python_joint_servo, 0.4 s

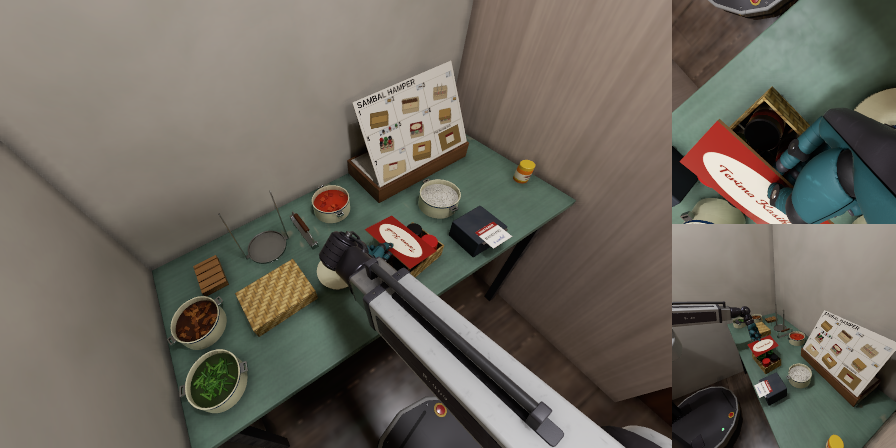R joints 11 79 37 -39 -75 -90, 530 -259 140, -3 -96 -26, 2 26 -97, 0, tips 15 40 121, 24 53 121, 5 53 123, -8 28 65, -16 31 57. Torso joints 699. Base. Camera 256 135 847, 49 -40 -77, -72 -69 -11
arm.servo_j([0.190, 1.378, 0.037, -0.675, -1.312, -1.565])
arm.gripper.move(0.000)
arm.move_thumb(0.015, 0.040, 0.121)
arm.move_index(0.024, 0.053, 0.121)
arm.move_middle(0.005, 0.053, 0.123)
arm.move_ring(-0.008, 0.028, 0.065)
arm.move_little(-0.016, 0.031, 0.057)
torso.move(0.699)
base.move(0.000, 0.000, 0.000)

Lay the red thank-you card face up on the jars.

arm.servo_j([0.176, 1.301, 0.043, -0.738, -1.280, -1.502])
arm.move_thumb(0.015, 0.052, 0.116)
arm.move_index(0.023, 0.049, 0.120)
arm.move_middle(0.005, 0.045, 0.119)
arm.move_ring(-0.008, 0.029, 0.064)
arm.move_little(-0.016, 0.030, 0.058)
